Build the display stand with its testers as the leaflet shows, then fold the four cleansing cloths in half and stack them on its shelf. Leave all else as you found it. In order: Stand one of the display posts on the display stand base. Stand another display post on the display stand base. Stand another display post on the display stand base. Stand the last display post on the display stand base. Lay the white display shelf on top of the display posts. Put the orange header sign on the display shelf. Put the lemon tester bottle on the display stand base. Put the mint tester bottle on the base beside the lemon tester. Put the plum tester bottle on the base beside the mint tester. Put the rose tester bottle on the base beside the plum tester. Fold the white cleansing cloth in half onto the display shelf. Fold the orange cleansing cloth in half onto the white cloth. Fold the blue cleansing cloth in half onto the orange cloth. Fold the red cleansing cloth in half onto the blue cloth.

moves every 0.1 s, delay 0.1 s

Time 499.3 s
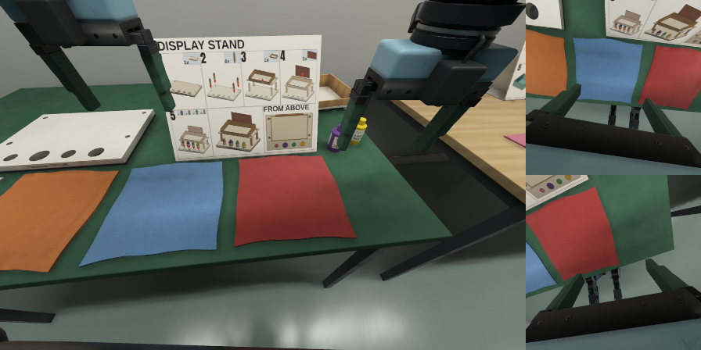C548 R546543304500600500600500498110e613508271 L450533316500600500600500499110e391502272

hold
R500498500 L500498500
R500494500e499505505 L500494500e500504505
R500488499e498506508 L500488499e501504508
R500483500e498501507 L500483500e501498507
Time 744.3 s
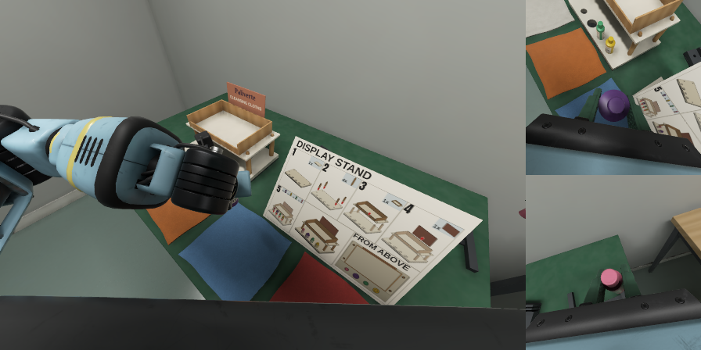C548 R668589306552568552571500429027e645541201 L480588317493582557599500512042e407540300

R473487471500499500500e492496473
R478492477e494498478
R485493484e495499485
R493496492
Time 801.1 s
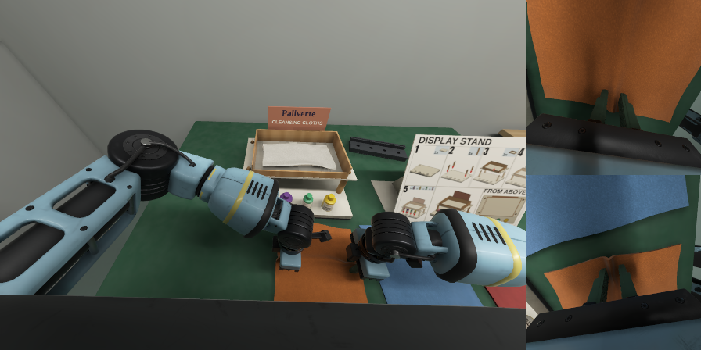C548 R566641287500600499490499400014e635565258 L519642292500600500490500400015e450554305

R501503500500500500493 L499503500500500501493
R501503500500500500493 L499503500500500501493
R501502500
hold
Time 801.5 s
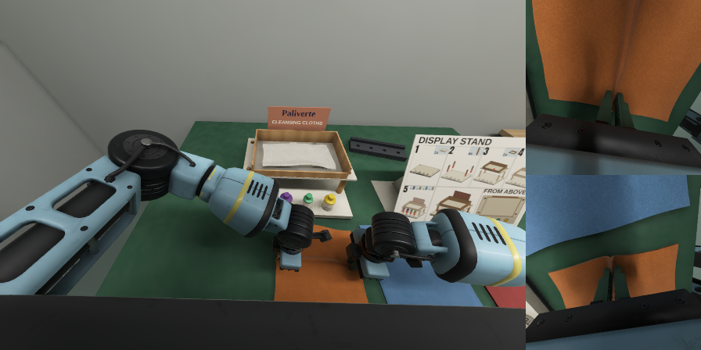C548 R566641287499600500490499400006e635565258 L519642292500600500490500400008e450553305

R501503500
R501503500500501499490
hold
R501502500500500500500
hold
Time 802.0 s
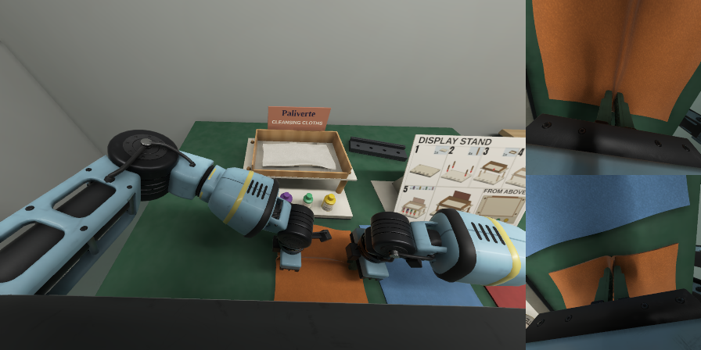C548 R566641287500600500490500401004e635565258 L519642292500600500490500400008e450554305

R501503500
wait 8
R501502499
hold
R501503500
hold
hold
hold
hold
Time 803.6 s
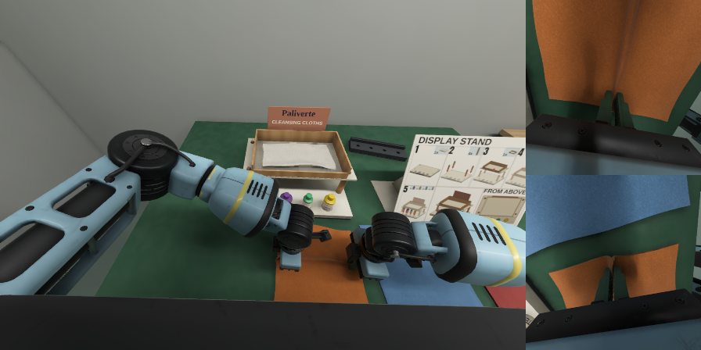C548 R566641287499600500490500400004e635565258 L519642292500600500490500400007e450554305

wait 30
R501503500500500499500
R501501500 L499502499
R501500500 L499501499
R501498500 L499498499
R501496499 L499496499
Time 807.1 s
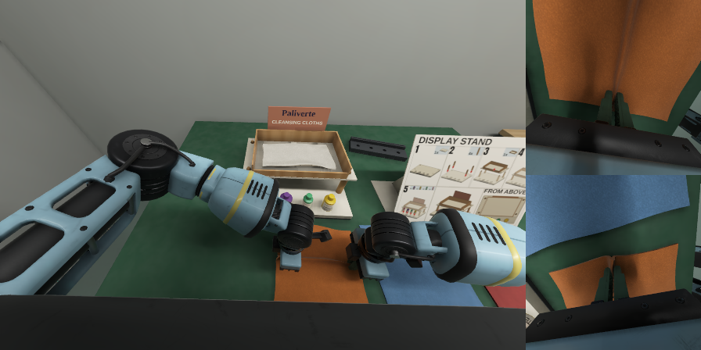C548 R566641287500600500490500400004e635565258 L519641292500600500490500400007e450553304

R501494499 L499494500
R500491500 L500491500
R500481500 L500481500
R500471500 L500472500
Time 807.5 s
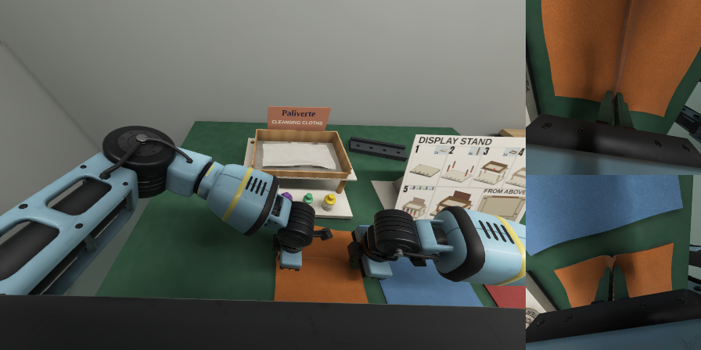C548 R566636287500600500490500400004e636563257 L519636292500600500490500400006e449550305

R500466500 L500466500
R500466499 L500466499e496477501
R500466499 L500466500
R500467500 L500467500
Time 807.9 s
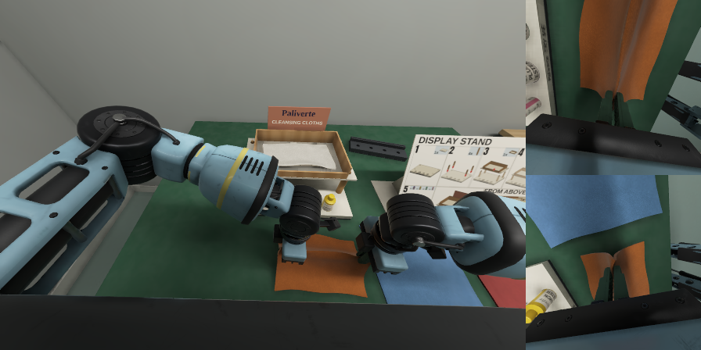C548 R566621287500600500490500400004e637558257 L519622292500600500490500400006e447541305

R500467502 L500467501
R499467504e501484504 L499467503
R499467507501500500500 L498467506501500500500
R498468510503500500500 L498468509503500500500
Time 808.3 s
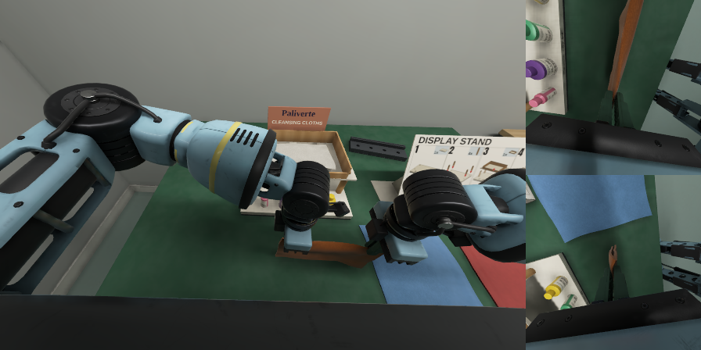C548 R566607289500600501490501400004e637552259 L519607293500600501490501400006e444533305

R498469513505500499500 L498469513505500500500e495478497
R498470517507499499500 L498469516507499500500e496476496
R497471519508499499500 L497471518508499500500e496477495
R496471520507499499500 L497472518507499500500
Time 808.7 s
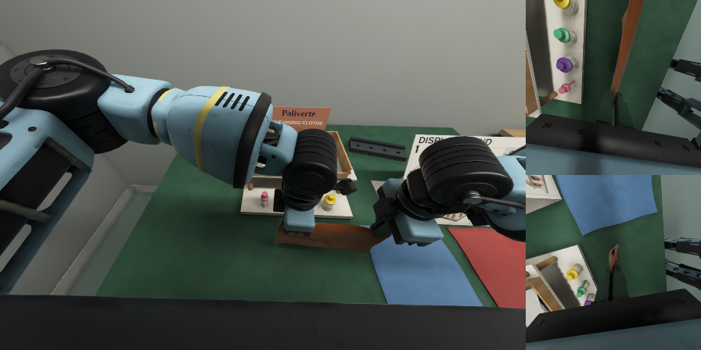C548 R565594296501600510491510401004e636547262 L518594300500599510491510401006e442524304

R497471522508499499500 L497471520507499499500
R497473522508499499500 L496473520507499499500
R496473524508499499500 L496473522508500500500
R495476526508499500500 L496475524508500500500
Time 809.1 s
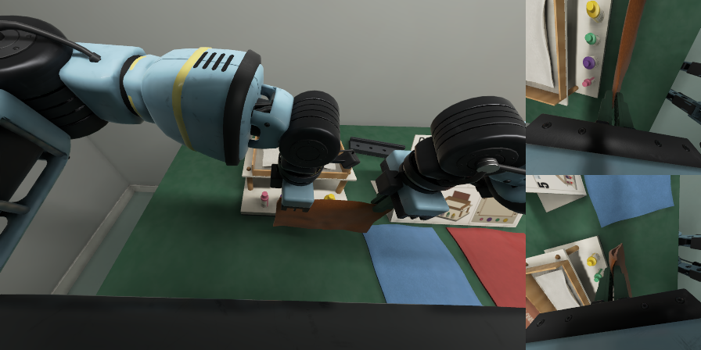C548 R563582305502598521493521402004e633543267 L516582309501598521492521402006e439517302

R494479528508499500500 L495479527508499500500
R494483530507499499500 L493483529507498499500
R493486533507499499500 L492486531507499499500e492492497
R492489534508499500500e489494513 L492489531507499500500e493493497
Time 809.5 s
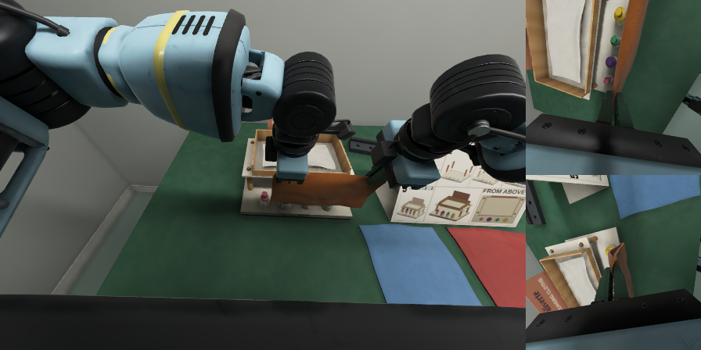C548 R561574318502595530494531405004e629540272 L513574321502595531494531405006e435513300

R492491534508499500500 L492491531507499500500e494496499
R492492533507499500500 L492492532507499500500e494498499
R492493535507499500500 L492493533507499499500
R493494535507499499500 L493494533507499499500
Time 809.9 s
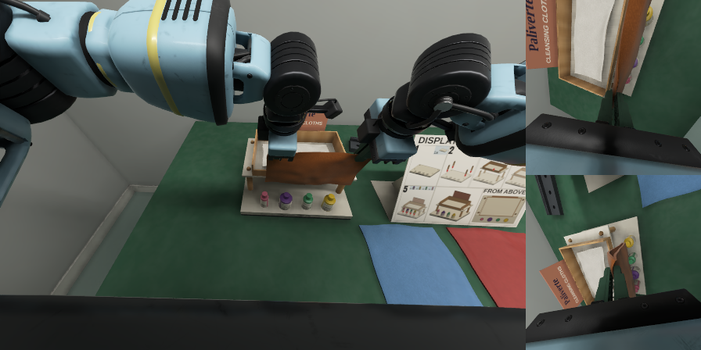C548 R557570333502592540496540408004e624539278 L510570335501591540496540409006e433512300

R494495535507499499500 L495495533507499500500
R496497535507499500500 L496497534506499500500
R498499535506499500500 L498498534505499500495
R499500535505500500500 L499500535505500500500e506505502
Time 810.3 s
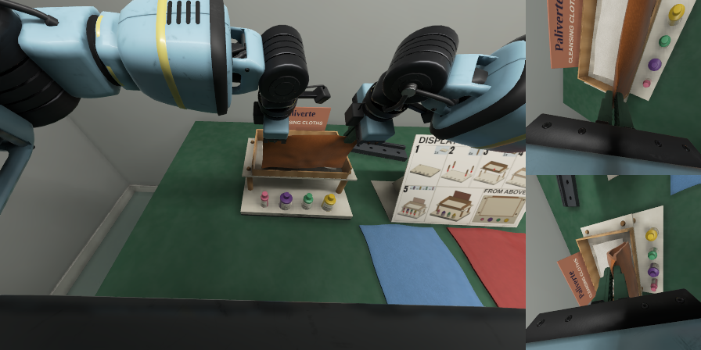C548 R555568348502588548497548412004e618539283 L508569349501588548497548412005e433514301

R500502535505500500500 L500502535505500499500e507505502
R501503535505500500500 L500502535505500499500e509507503
R501504535505500500500 L501503535505500500500e512508503
R501503535505500500500 L502503535505500500500
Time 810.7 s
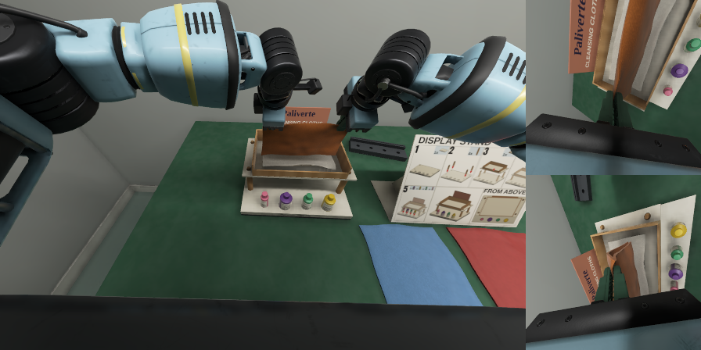C548 R555570363502585553497553415004e613540287 L508570365501584554497554416004e438517302

R502505535504500500500 L501505535504500500500
R501508534503500500500 L501507534503500500500
R501510533 L501509533
R501511531 L502511531
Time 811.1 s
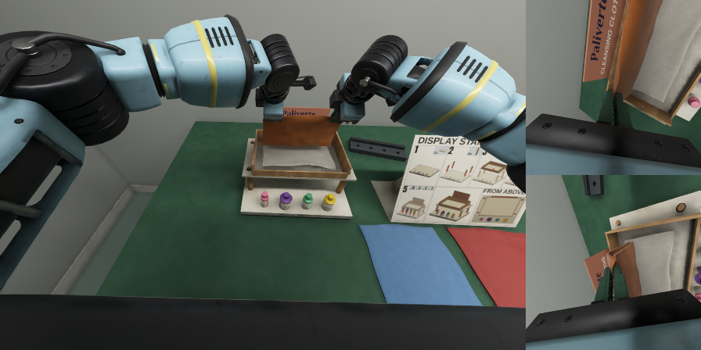C548 R556573378502583556497556417004e607542292 L508573379501582557497557418004e445524303

R501510525 L502510525
R501507518 L501507518
R501503509 L500503509
R500501503501500500500
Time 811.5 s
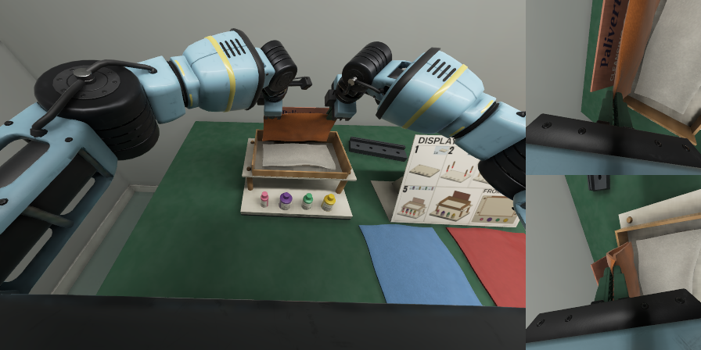C548 R556576386502583556497557418004e601543294 L509577387501582557497557418004e451529304

L500500500
hold
hold
hold
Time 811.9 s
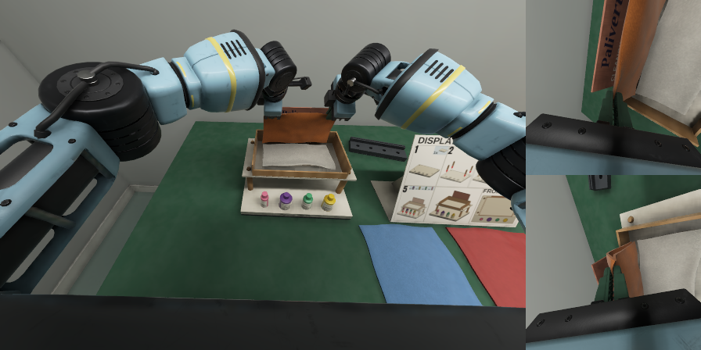C548 R556576386502582557497557418004e601543294 L509577388501582557497557418004e451529304

hold
hold
hold
hold
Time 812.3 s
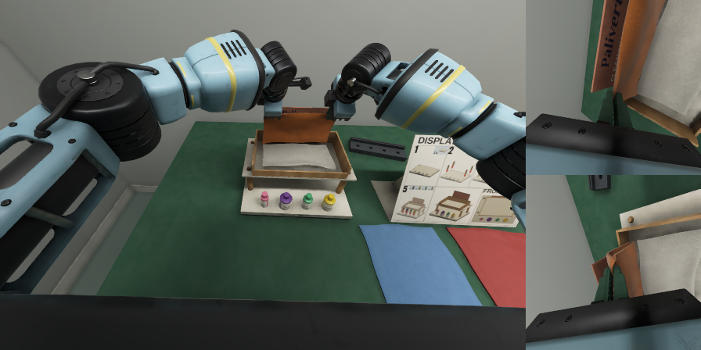C548 R556576386502582557497557418004e601543294 L509577388501582557497557418004e451529304

hold
hold
hold
hold
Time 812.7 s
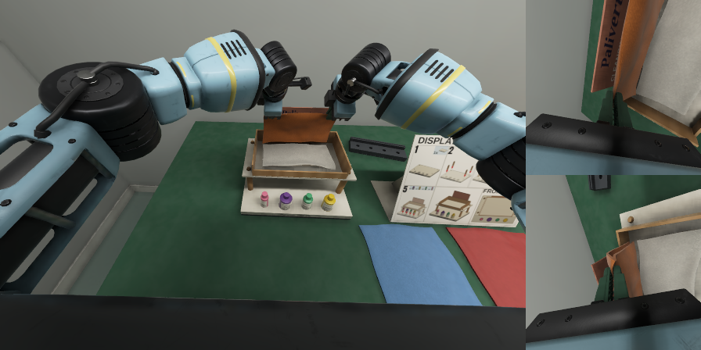C548 R556576386502582557497557418004e601543294 L509577388501582557497557418004e451529304

hold
hold
hold
hold
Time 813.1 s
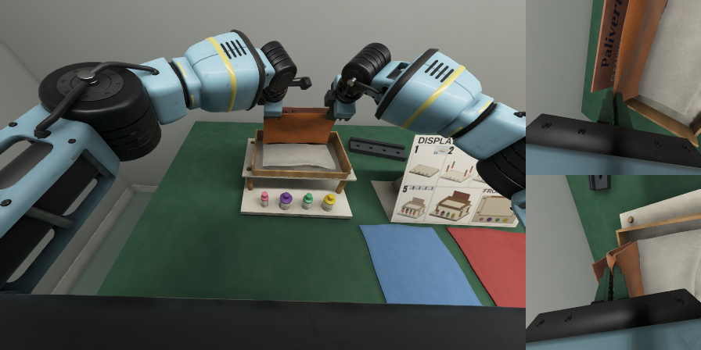C548 R556576386502582557497557418004e601543294 L509577388501582557497557418004e451529304

hold
hold
hold
hold
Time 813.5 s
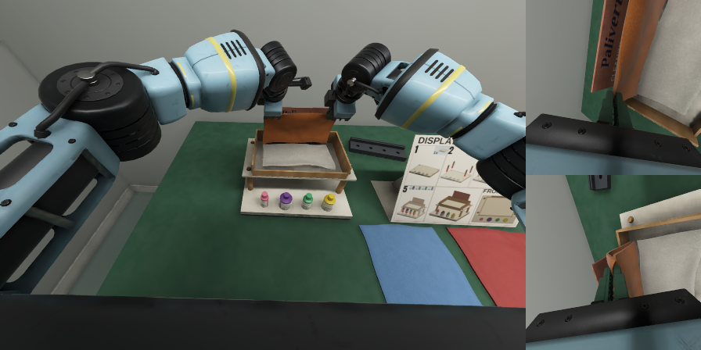C548 R556576386502582557497557418004e601543294 L509577388501582557497557418004e451529304

hold
hold
hold
hold
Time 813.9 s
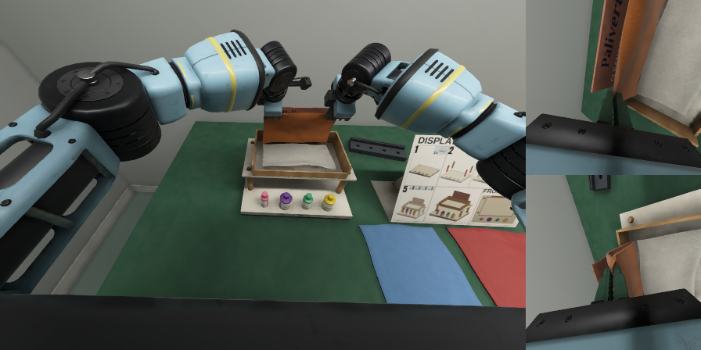C548 R556576386502582557497557418004e601543294 L509577388501582557497557418004e451529304

hold
hold
hold
hold
hold
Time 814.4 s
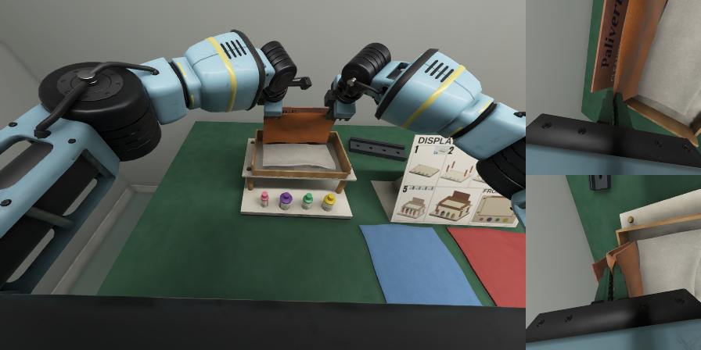C548 R556576386502582557497557418004e601543294 L509577388501582557497557418004e451529304

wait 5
R500502499 L501502499
R500505498501500500500 L501505499501500499500
R500509497 L500509498
R500511495 L500511496
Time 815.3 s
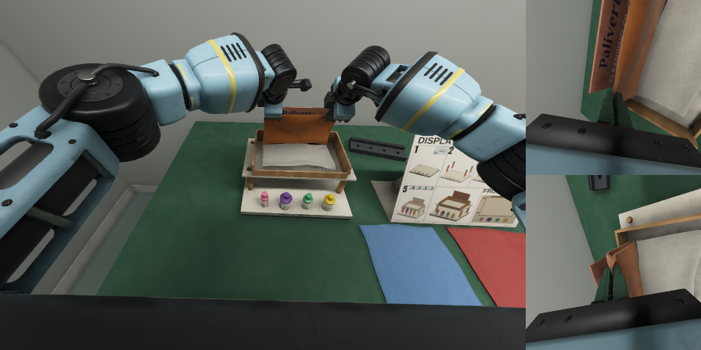C548 R556578386502582557497557418004e602544294 L509579387502582557498557418004e450530304

R500511493 L500511494
R500510492 L500510492e494498501
R499509491 L500508490
R499508489 L499507489
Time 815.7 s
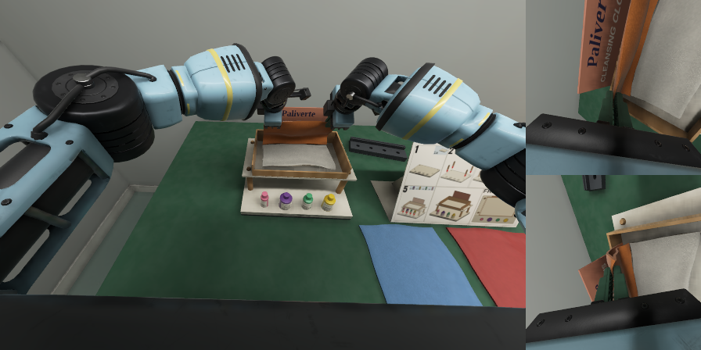C548 R556583382502582557497557418004e605547292 L509583384502582558498558418004e447529304

R500507489 L499507489
R500508489 L500508490
R500508490 L500508490
R500507490 L499508489
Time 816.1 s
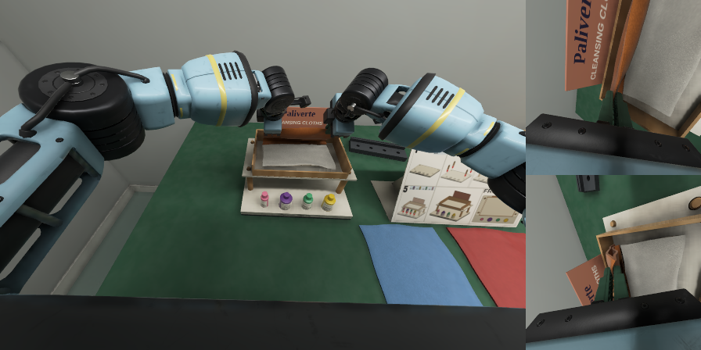C548 R556586377502582557497558418004e608548290 L509586379502582558498558418004e444529305

R499507490 L499508489
R500508490 L500508490
R500509490 L500508490
R500509490 L500509490
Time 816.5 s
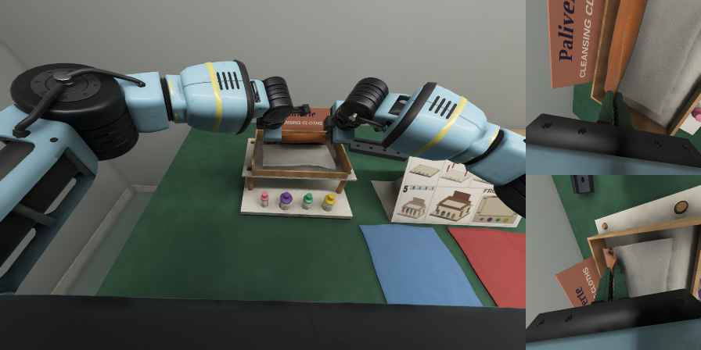C548 R556589373502582557497557418004e611550289 L509589374502582558498558418004e441530305

R499508490 L499509490
R500508490 L499508490
R500509490 L499508490e497499500
R500509490 L500509490e498499500
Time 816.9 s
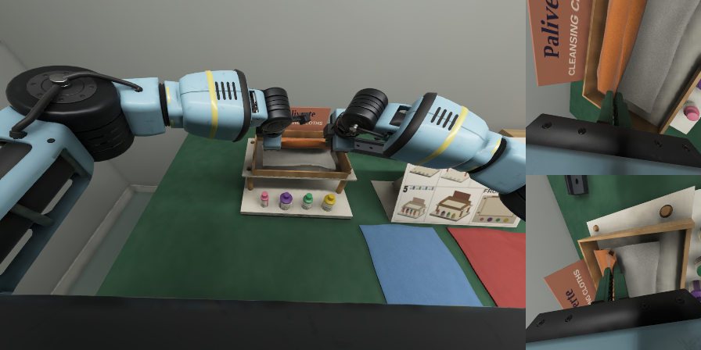C548 R556593368502582557497557418004e613552287 L508593370502582558498558418004e439530305

R500509491e506501496 L500509491e497500500
R500510491 L500510491
R499509492 L500509492
R499509492 L500510492
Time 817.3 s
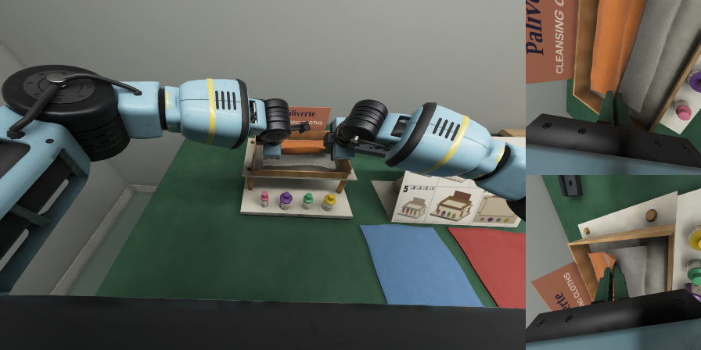C548 R555597364502582557497557418004e615553285 L509597366502582558498558418004e438530305

R500510492 L499511492
R500510491 L500510491
R500510491 L500509492
R499510492 L500510492
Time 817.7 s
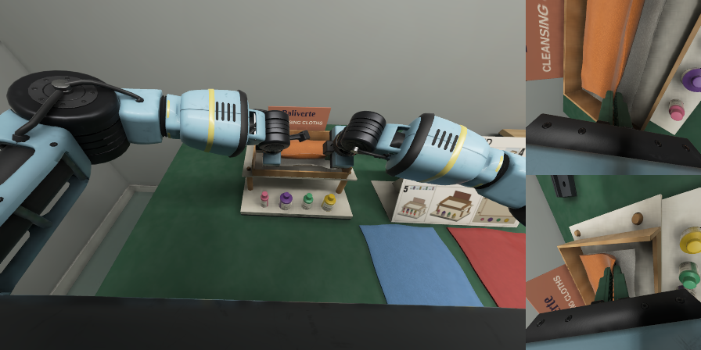C548 R555601361502582557497557418004e617555283 L508601362502582558498558418004e438532305

R500508494 L499508493
R500506495 L499506495
R500503497 L500503497
hold
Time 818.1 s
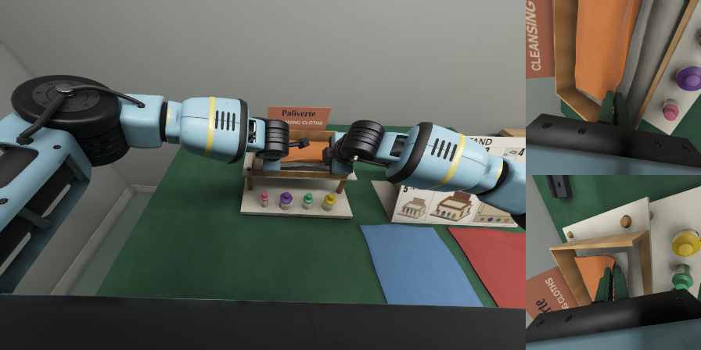C548 R555603359502582558497558418004e617556282 L508604360502582558498558418004e437533305

hold
hold
R500499500500499500516 L499499500499500500516
R500497500 L499497499
hold
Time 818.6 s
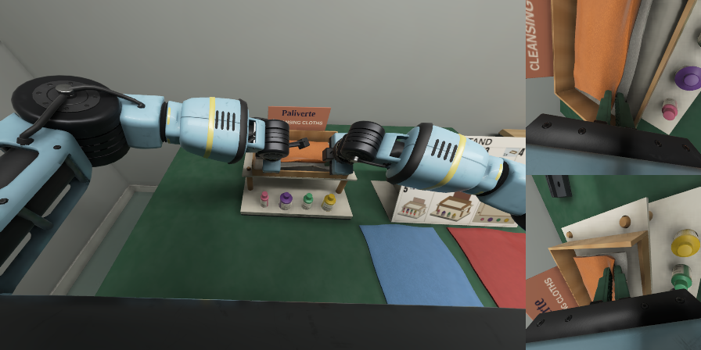C548 R555603358502582558498558418020e618556282 L508603360502582557498557418020e437533305

hold
hold
R500500500
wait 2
R500498498 L500498498
R499495495 L499495495
R499492492 L499492493
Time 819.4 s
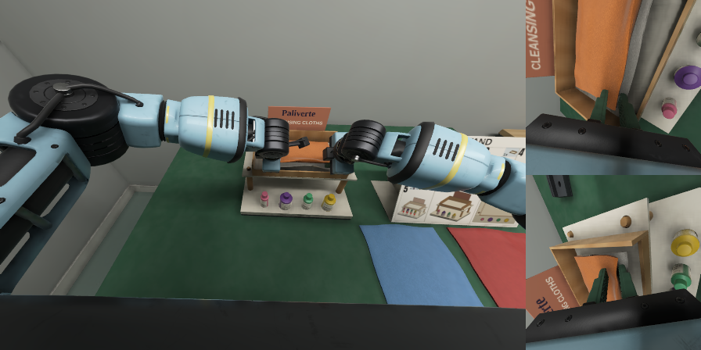C548 R555602358502582558498558418020e618555282 L508602359502582557498557418020e436532305

R499490490 L500491491500501500500
R500489490499501500500 L500490490e497489498
R500489490499501500504 L500489490500500500504
R499489491 L500488491
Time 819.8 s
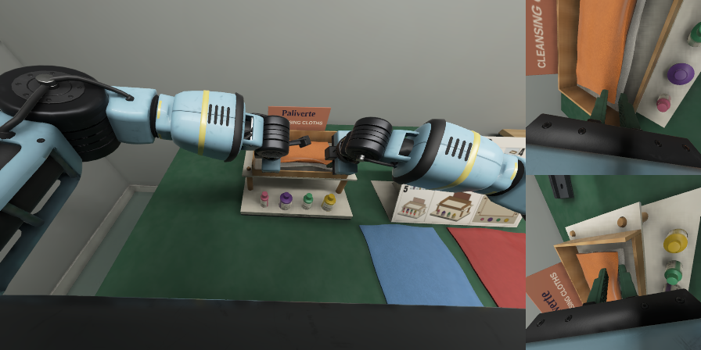C548 R555598354502582557497557418021e620554281 L508598356502582557497557418021e435528305

R499489491500500500504 L499489491500500500504
R500488492 L499488491
R500489492 L499488492
R500490494 L500490494
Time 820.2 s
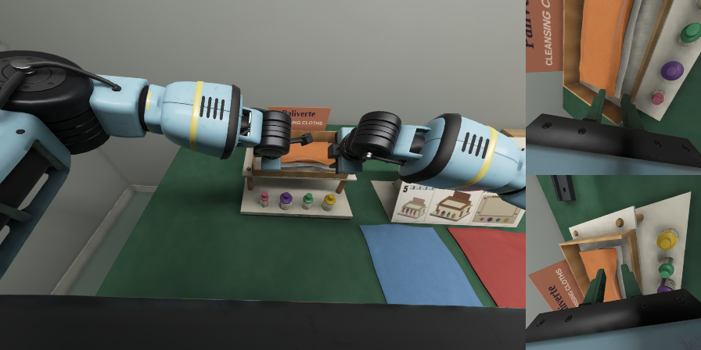C548 R555593350502582557497557418028e621552280 L508593352502582557497557418028e433525304

R500493496 L500494495
R500496498
L500499500
R500500500
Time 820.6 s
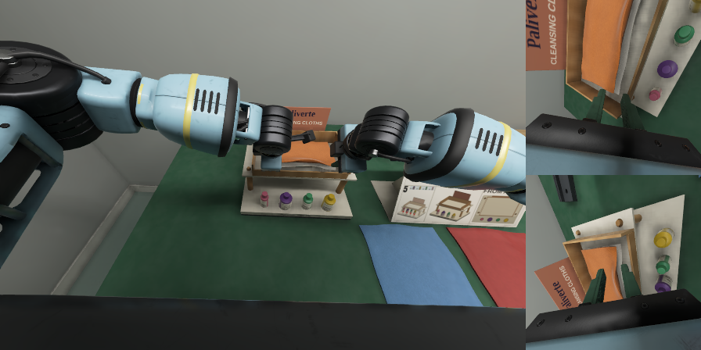C548 R555590349502582557497557418028e621551280 L507591350502582557497557418028e433524304

hold
R500501499500500500503 L501500498500500500503
R502502492498500500500 L502501492498500500500
R504503483496500500500 L503503483496500500504
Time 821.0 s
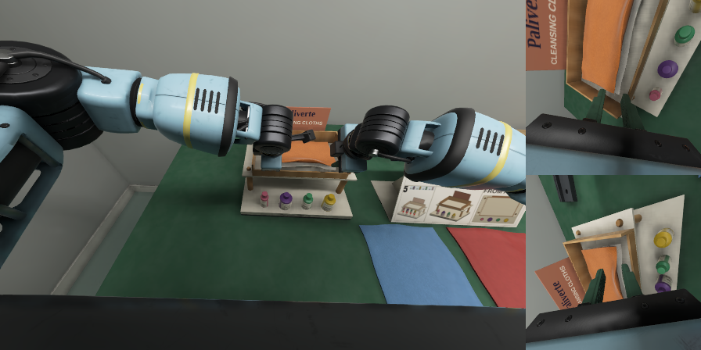C548 R555591348502582557497557418031e622551279 L508591349502582557497557418028e433524303

R506504473494500500500 L505505473494500501500
R507506465492500500503 L507506465492500501506e506496499
R509507462491500500500 L508507462491500501500
R509508462491500501500 L508508462491499500503
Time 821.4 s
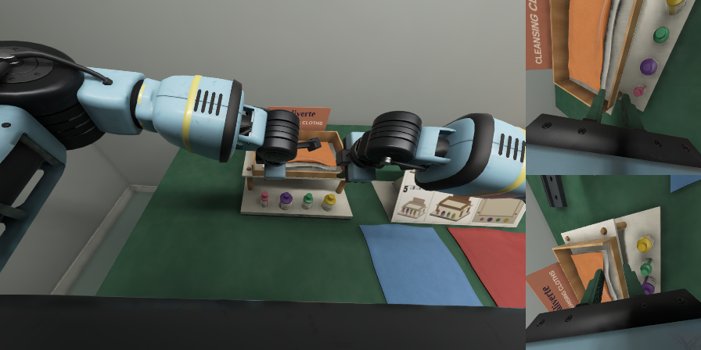C548 R558593336502587549497549413034e627551274 L510593338502587549497549413034e435523304

R510512463490500501500 L509512463490499500500
R511513465490500500505 L510513465490500501503
R512516466489500500500 L511516466490500501500
R513518466489500500500e512499483 L512518467490500500500e514510502
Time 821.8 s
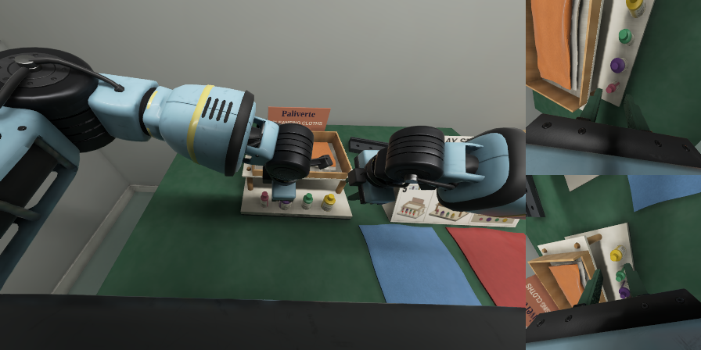C548 R562598320501593536497536407039e632552267 L514598322501593536497536407040e439527305

R513519467489500500500 L513519467489500500500
R513519467489500501505 L513519467489500500505
R513519468489500501500 L513519468489500501500
R513520469489500500500 L512521469489500501500
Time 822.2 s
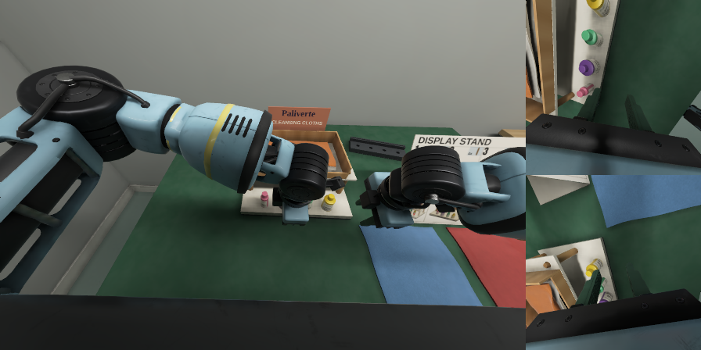C548 R568606306500598521497521402044e637552259 L520606307501598521497521402045e446533305

R511523470490499500500 L511523470490500500500
R510525472491499500500 L509525471492500500500e513518500
R508526474493500500500 L508526473493499500500e512517499
R506527475494499500500 L506527475493499500500e511519499
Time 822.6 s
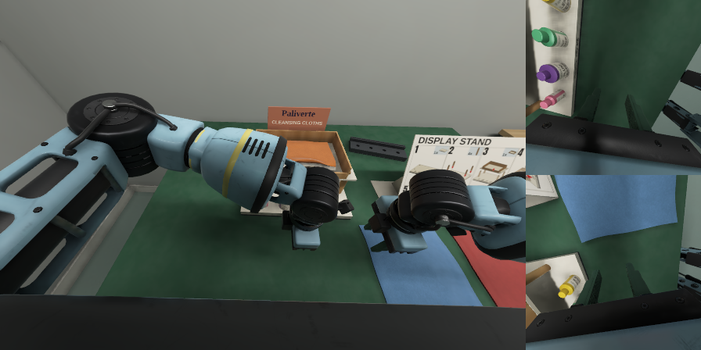C548 R573616293500600507498507400044e640554252 L524616294500600507497507400045e452541305

R504522481495499500500 L504522481495499500500
R503516487496500500500 L503517486496500500500
R502507494498500500500 L502508493
R501503497
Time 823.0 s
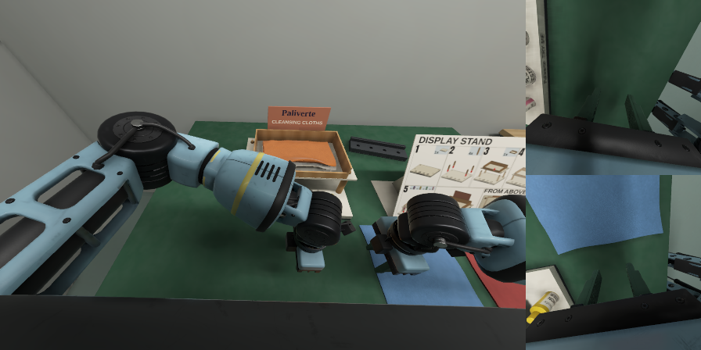C548 R574624286500600500498500400044e641556249 L526624287500600500498500400045e454546304

hold
hold
hold
B500498500
B500494500
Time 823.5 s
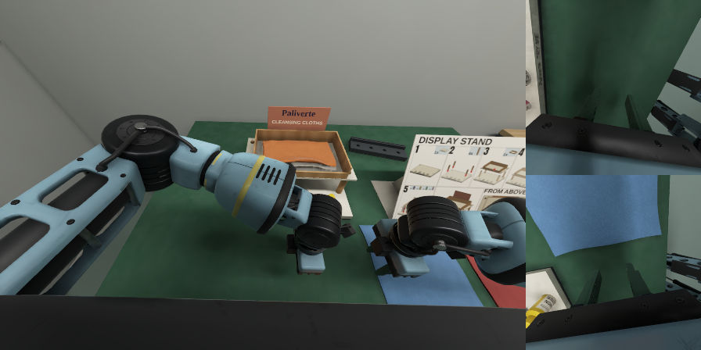C548 R575624285500600500498500400044e641556249 L526625286500600500498500400045e454546304

B501488499
B501483499
B501479499
B501476499
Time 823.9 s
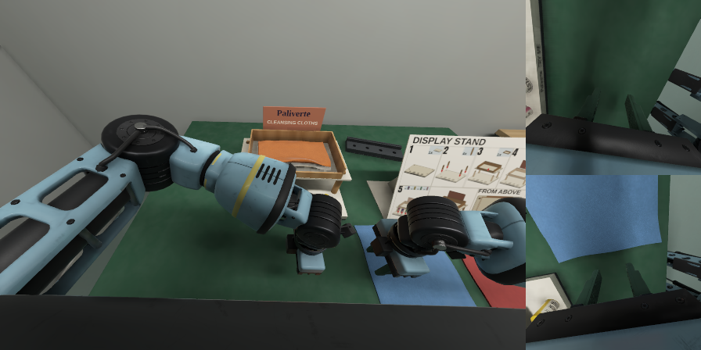C548 R574624285500600500498500400044e641556249 L526625286500600500498500400045e454546304

B501473499
B501470499
B501467498
B502465498
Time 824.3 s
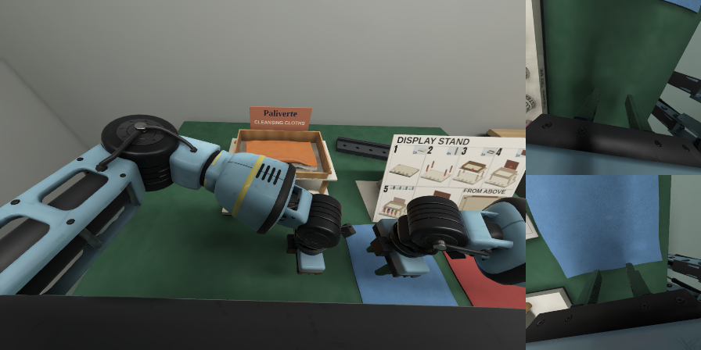C548 R574624285500600500498500400044e641556249 L526624286500600500498500400045e454546304

B502463498
B502462499
B502461498
B502462498
